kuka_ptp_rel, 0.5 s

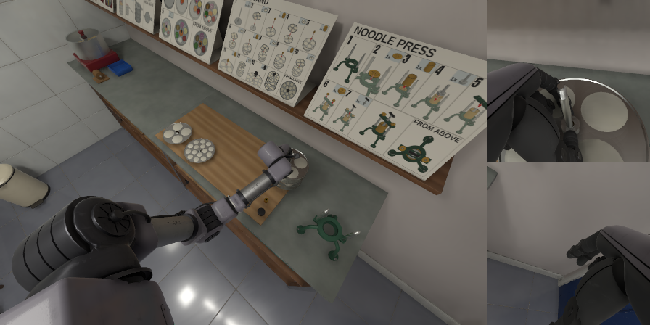R joints 21 3 116 -7 -100 0, 523 -318 283, 0 -13 -99, 99 -11 1, 96, tips 15 -12 123, 26 105 124, 5 106 125, -16 106 122, -40 102 103. L joints 20 6 85 -5 -65 58, 624 325 147, 29 -35 -89, -67 -74 7, 8, tips 15 -29 108, 22 -59 110, 5 -45 62, -12 -43 55, -28 -40 50. Torso joints 550. Base. Head 56 57. Camera 199 58 850, 30 46 -84, 83 -55 0

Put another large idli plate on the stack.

L: PTP_REL {A1 -0.29, A2 -0.11, A3 -1.03, A4 -0.18, A5 1.30, A6 0.17}
L: GRIP(10.3)
L: SET_thumb({thumb_x -1.5, thumb_y 9.8, thumb_z 2.8})
L: SET_index({index_x 0.5, index_y -8.4, index_z 4.3})
